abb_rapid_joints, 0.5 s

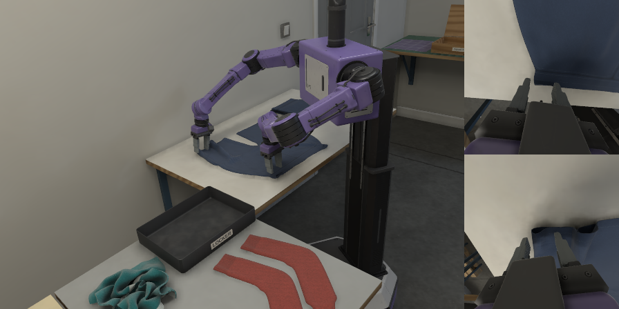R joints 69 61 83 78 -80 -64 99, 545 -408 31, 14 2 -99, -86 -49 -14, 52. L joints 74 10 70 106 -85 -84 65, 295 -53 52, -6 -3 -100, -87 -49 7, 46. Torso joints 840. Base. Camera 759 1355 900, -18 -87 -46, -96 25 -10
T_ROB_R: MoveAbsJ [69.1,60.5,82.6,78.2,-80.1,-64.2,98.8], vmax, fine, tool0;
T_ROB_R: g_MoveTo 51.8;
T_ROB_L: MoveAbsJ [74.1,10.3,69.9,106.0,-84.9,-84.0,64.6], vmax, fine, tool0;
T_ROB_L: g_MoveTo 45.9;
Set_torso [840.1];
Set_base [0.0,0.0,0.0];

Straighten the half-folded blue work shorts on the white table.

T_ROB_R: MoveAbsJ [71.2,50.0,80.5,64.6,-70.8,-79.0,99.6], vmax, fine, tool0;
T_ROB_L: MoveAbsJ [70.8,9.6,68.5,102.7,-88.6,-81.9,62.8], vmax, fine, tool0;
